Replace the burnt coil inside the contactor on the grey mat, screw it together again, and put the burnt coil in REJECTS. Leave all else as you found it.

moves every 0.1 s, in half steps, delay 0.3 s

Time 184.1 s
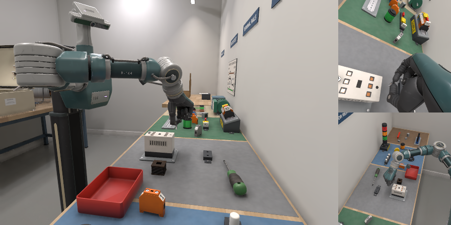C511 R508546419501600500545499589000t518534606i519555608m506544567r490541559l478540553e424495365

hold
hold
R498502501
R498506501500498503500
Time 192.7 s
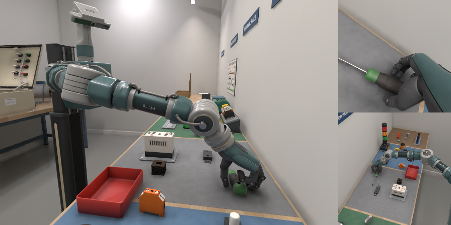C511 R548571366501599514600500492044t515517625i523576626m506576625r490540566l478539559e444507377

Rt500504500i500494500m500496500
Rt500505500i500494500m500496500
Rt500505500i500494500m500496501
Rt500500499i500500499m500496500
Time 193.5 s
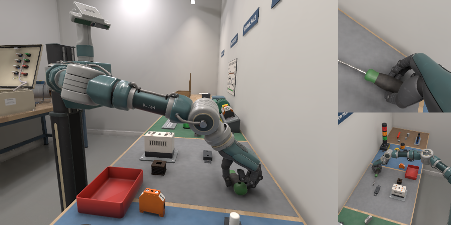C511 R548571367501599514600500491030t515522625i524567626m506568626r490540566l478539559e444506377

R499460506519500498500t501504499m500498499r500501498l500500498
R500450510525500496500
R498444514529500498500
R497442520530500497500
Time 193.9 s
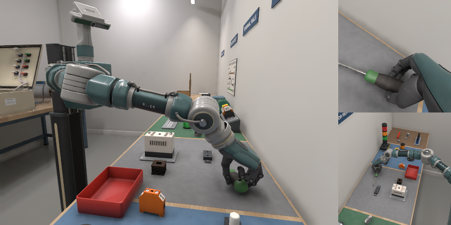C511 R548569367501598518600500491029t515524625i524567626m506569625r490540563l479539558e444506377

R499442526530500497500e510494507
R501446527530500497500e514494509
R500450530530500497500
R499458531529500498500
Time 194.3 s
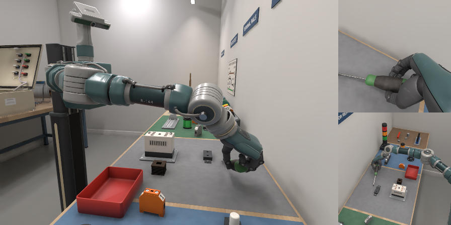C511 R548558370503593536600500492028t515524624i524567626m506567625r490541562l479539556e444506377

R499464528524500499500
R501474527519500498500
R500482523512500499500
R496488515507500500500
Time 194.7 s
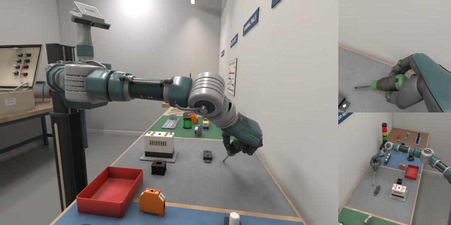C511 R549548376505583555600500492028t515524624i524567626m506567624r490541562l479539556e445505377

R496492508504500499500
hold
hold
hold
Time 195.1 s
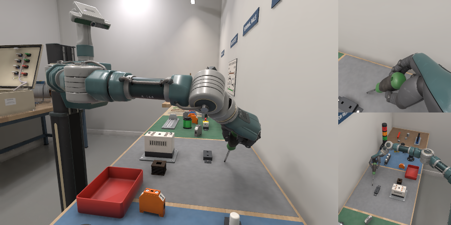C511 R549544380505577563600500492028t515524624i524567626m506567624r490541562l479539556e445505377

hold
hold
R496498505
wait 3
Rt501509498i499493498m500498499r500500499
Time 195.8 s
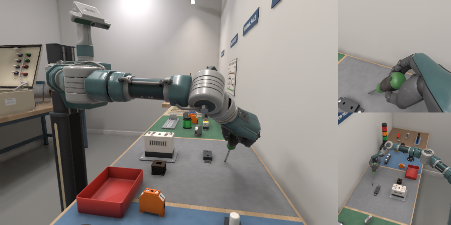C511 R549543380505577564600500492028t515524624i524567626m506567624r490541562l479539556e445505377

R498492504t502518496i499489497m499494498r500500498l500501498
R498470507498500501500t503525493i498485496m499490497r500500497
R497442512493500500500i498485495l501501498
R497416522483500501500t504524493i497482495r500500497l500501498
R497400535476500501500i497481494l500501498e490428497
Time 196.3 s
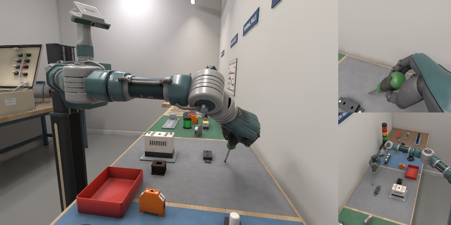C511 R549543380505577564600500492024t514526624i524567626m506564624r490541561l479540555e445505377

R489396546471500502500t504524492r500501497l500501498e486418498
R478400550470500503500l500501498e478422497
R461412555468500504500e465428494
R446424561467500503500r499501499e456430491
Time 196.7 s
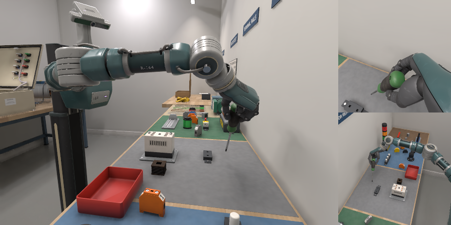C511 R549526385505584554600500492022t514527624i524567626m505563624r490541558l478541553e442495376

R434444568467498503500e448434492
R429456572468490501500
R429472572467466500500
R432482572468440497500
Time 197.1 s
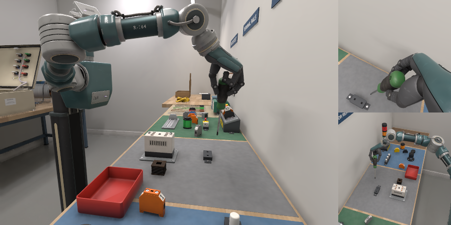C511 R540509395503594533600500491022t514528624i524567626m505563624r490542556l478542551e435479374

R426490568469428496500
R418494565474424492500e471506485
R412496549485422494500
R411496532496418498500
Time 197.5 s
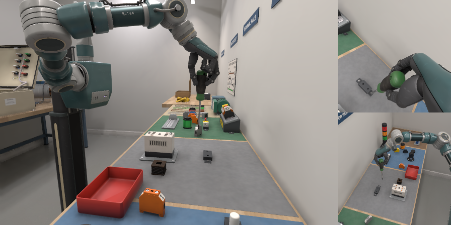C511 R526504409499599510598499520022t514528624i524567626m505563624r490543556l478542551e427472372

R413500521501418502500
R415500520501416502500e485530484
R414500523501416502500e489522488
R415500524503418500500e494520492
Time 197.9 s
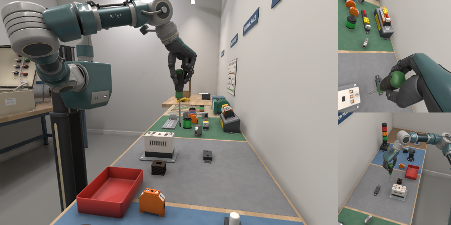C511 R508504417501600499573500568022t514528624i524567626m505563624r490543556l478542551e420475368

R423504521504428502500e501520494
R436508516502440503500e502516496
R454514512501464502500
R470516510
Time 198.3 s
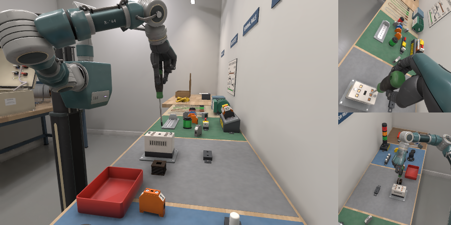C511 R491504421501600500524500597022t514528624i524567626m505563624r490543556l478542551e418480366

R483510508
R494504505
hold
hold
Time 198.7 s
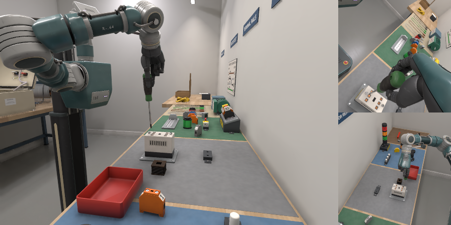C511 R483507423501600500503500600022t514528624i524567626m505563624r490543556l478542551e416483365

hold
hold
R498498501
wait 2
R500500503i497480493
hold
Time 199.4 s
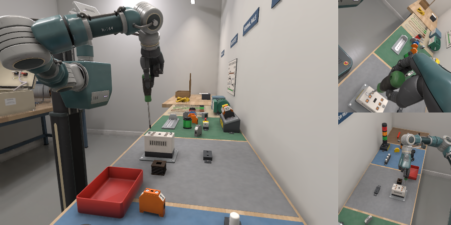C511 R482508423500600500503500600022t514528624i524567626m505563624r490543556l478542551e416483364

Rt505523492
R513494500500510500500
R538490494500530500500
R564488489500554500500
R584488484497576500500e505482506
R592490483497588500500e506470511
R595492483499592498500e510468513
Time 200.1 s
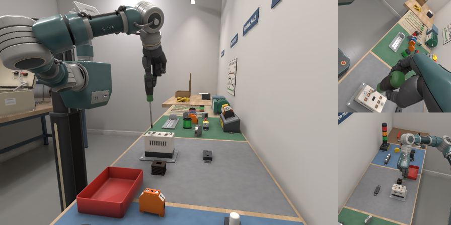C511 R486507422500600501512499599022t515527624i525567626m505562623r490543556l478542551e417483365

R595496480502590499500e518470517
R596498477503590500500e527468522
R595498466508586504500e534472525
R590500449519582505500e534482522
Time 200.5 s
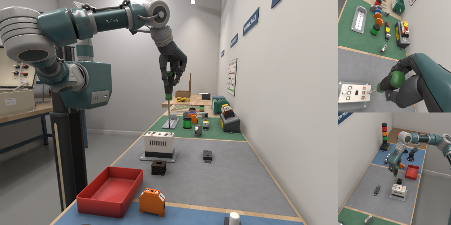C511 R504505418499600500565500576022t515527624i525567626m505562623r490543556l478542551e419477367

R583504434526576505500
R574510429532570503500
R571520428534552499500
R571532431534526499500
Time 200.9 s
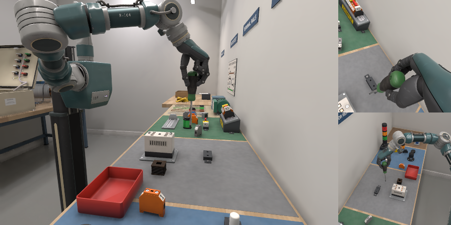C511 R524505411498600508597500526022t515527624i525567626m505562623r490543556l478542551e426472372

R569548435533508497500
R561564441532500496500
R546578448531500494500e548572514
R528588454529500495500
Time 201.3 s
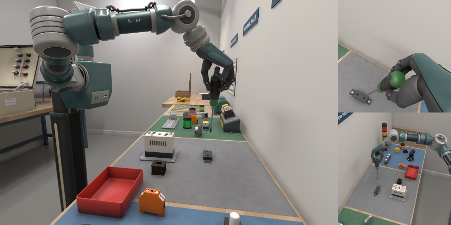C511 R539509397503595532600500490022t515527624i525567626m505562623r490543556l478542551e432477373

R511586462528502497500
R501580469523502497500
R497564480518500497500
R497550492510500497500t503523493i496479493m501495498
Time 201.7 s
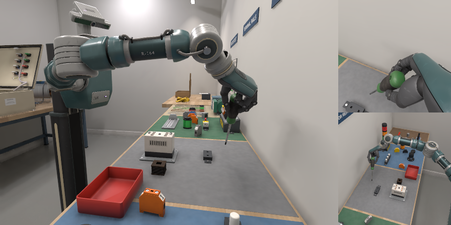C511 R550525386505585553600500490022t515527624i525567626m505562623r490543556l478542551e442492376

R497536500
R497526502
R497518502
hold
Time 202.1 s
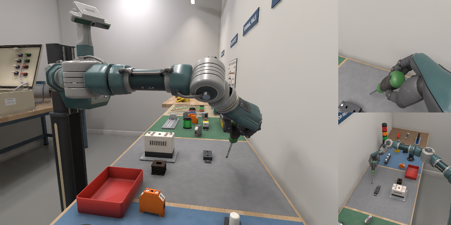C511 R550539381506577564600500490022t515527624i525567626m505562623r490543556l478542551e445503377

hold
hold
hold
hold
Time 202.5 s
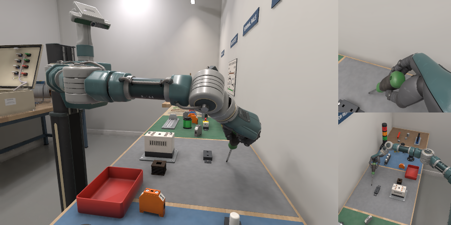C511 R550543380507577564599500490022t515527624i524567626m506561623r490543556l478542551e445506377

hold
R496496505
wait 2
R497498502
Rt503520494i497482494m500497499
Rt503515496i497485496m501500500
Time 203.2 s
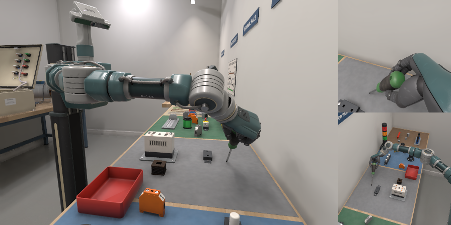C511 R550543381507577564599500490022t515527624i524567626m506561623r490543556l478542551e444505377

R497500502t502511497i498488496m501501500
R496504498497500500500t502509498i498489497m501502500
R497508492491500502500t501507499i499490498m500502501
R496516485486500501500t501506499i499491498m500503501
R495522481481500502500i499492498
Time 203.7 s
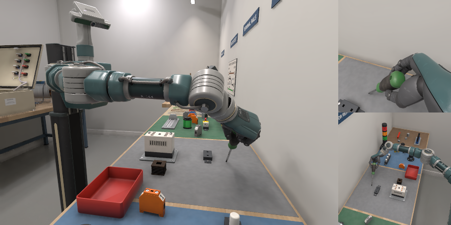C511 R550543380507577563599500490023t516527624i524567626m506562624r490543556l478542551e444506377

R493532478477500503500t501506499r500500501l501499501e502494503
R495538476472500503500
R494540479471500502500t501506499i499494499r500500502l501499502
R494544482472500503500
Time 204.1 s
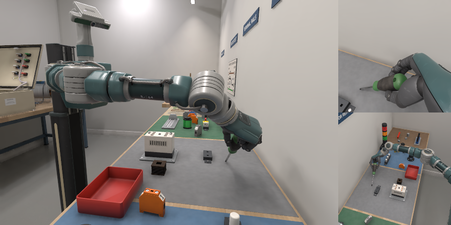C511 R550548376506583555599500490026t515525625i524567626m506565625r490543556l478542551e445506377

R494546485472500503500t501506499r500499502
R496548488472500503500l500499501
R497546492471500502500
R498544497474500502500r500500501
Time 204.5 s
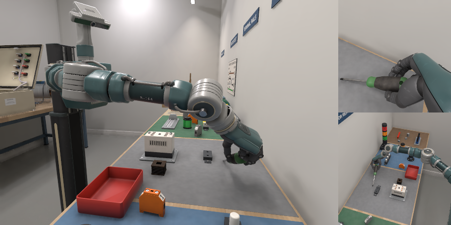C511 R549557371504592538599500490027t515524625i524566626m506567625r490542558l479541553e444505377

R497534500480500503500i499495499m500498499
R497526502486500501500t500506499m500497499l501500501
R497516502490500500500
R497512502493500500500
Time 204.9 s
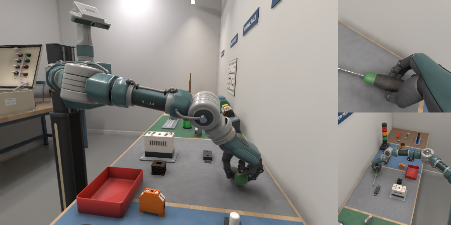C511 R549567368502598521599500490028t515524625i524566626m506568626r490541560l478540554e444506377

hold
hold
hold
Rt500505499i500497499m500498499
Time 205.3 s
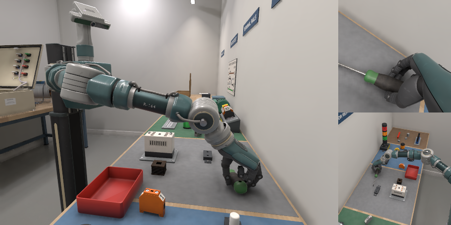C511 R548571367501599514599500490028t515523625i524565626m507568625r490542560l479540555e444506377

R498498501t500502500i500499500m500499500
R498496501t500499500i500501500m500501500
R497492502t500499500i500502500m500502500
R497478502t500498500i500502500m500502500e503488500
R497462500t500498500i500503500m500503500e503478500
R499454498t500495500i500507500m500505500r500500501l500500501
R498460497t500491499i500512499m500510499r500499503l500500502
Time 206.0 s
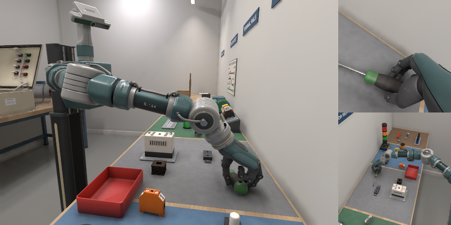C511 R548570367501599514599500490031t515521625i524567626m507569626r490542560l479540555e444506377

R497466500i500511499m500509499r500498503l500499504
R497472500m500507500r500498503
Rt500499500r500500502
R497492502r500500502
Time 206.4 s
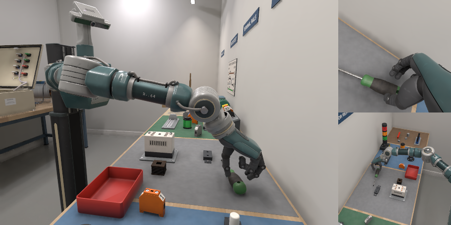C511 R548563367501599514599500490042t515517625i524574626m507574625r490541561l479540556e444501376

Rl500500501
hold
R498504504t500501500m500499500r500500501
R498524507500496500500
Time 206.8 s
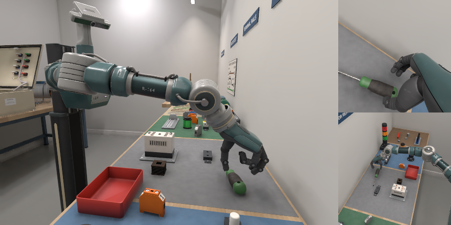C511 R548559366501599514599500490053t515512624i524581625m507581625r490540565l478539559e443500376

R499544508499492498500
R497550510499492498500i500499500
R496542508
R495530506500498500500
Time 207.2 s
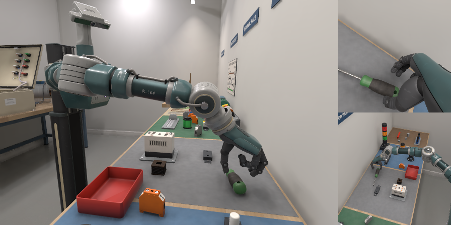C511 R548562367501599514600500491052t515513624i524581625m507581625r490540566l478539560e443501376

R496522505
hold
R498502504
hold
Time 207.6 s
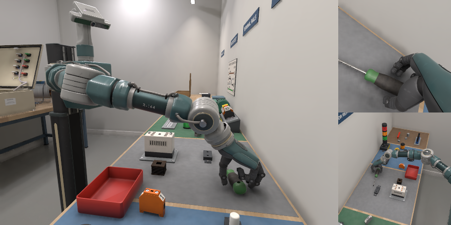C511 R548571367501599514600500495052t515513624i524580625m507580625r490540566l478539560e444506377

hold
R497494502t500505500i500495500m500495500
R497490502
R497490502t500505500i500495500m500495500
Rt500504500i500495500m500495500
Rt500504500i500496500m500495500
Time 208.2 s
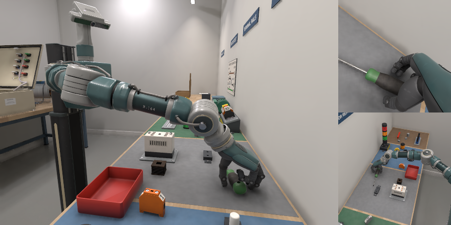C511 R548571368501599514600500495050t515514625i524579625m507579625r490540566l478539560e444507377

Rt500504500i500496500m500495500
Rt500504500i500496500m500495500
Rt500505500i500496500m500495500
Rt500505500i500496500m500495500
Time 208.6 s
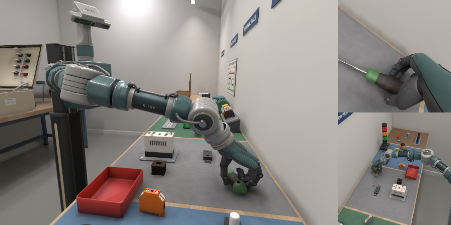C511 R548570368501599514600500495037t515520625i524572625m507572625r490540566l478539560e444507377

Rt500500499i500496500m500501500
Ri500496500
R497496502t500505499i499500500m500497499
R497486502504500499500t500507499r500501498l501500498
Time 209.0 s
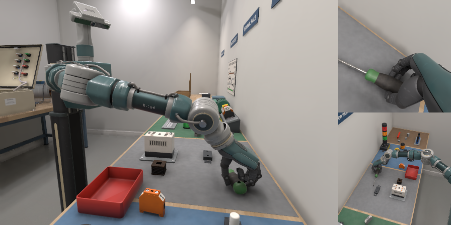C511 R548570368501599514600500495030t515523625i524568625m507568626r490540566l478539560e444506377

R498474504512500499500
R498460507519500498500i500498499r500500497l501500497
R499450508524500499500t500504500r500500498l500501498e513496508
R498442514529500498500
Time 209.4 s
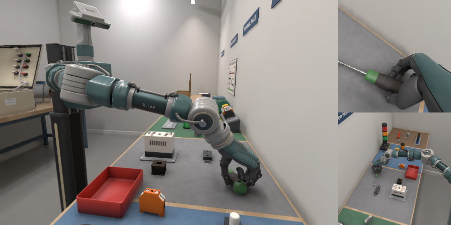C511 R548570368501599515600500495029t515523624i524568626m507568626r490540566l478539559e444506377

R500440520532500499500
R498444524532500499500
R499448528532500499500
R499452531529500498500
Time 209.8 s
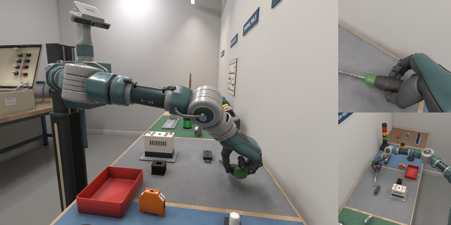C511 R548560369502595531600500495029t515523625i524567625m507568626r490540563l479540556e444505377

R499456531527500499500
R499464528524500499500
R499474526519500498500
R499482521513500500500
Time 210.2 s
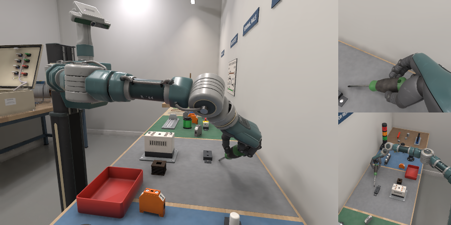C511 R548549375503586551600500495028t515524625i524567625m507568626r490540562l479540556e445505378

R496486515509500498500
R497492510504500499500
hold
hold
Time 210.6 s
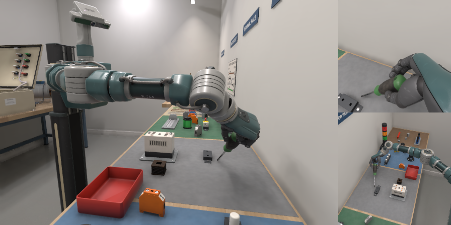C511 R549544380503578562600500495028t515524625i524566625m507568626r490540562l479540556e445505378

hold
Rt501510498i500497500m499494498r500501499
R496492505t502519495i499493498m499490496r500501498l500500499
R496468508497500500500t502526491i499489497m499486494r500500497l500500498
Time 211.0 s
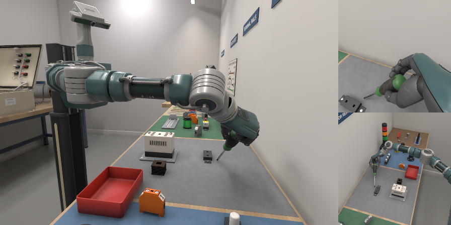C511 R549543381503577564600500495028t515524625i524566625m507568626r490540562l479540556e445506378

R495436514492500499500t502525492r500500497
R493406528480502497500t502525492m500486495l501501498e481434485
R487394542470502497500i498490497r500501497l501501498e469420483
R474392552465502497500l500501498e459416483
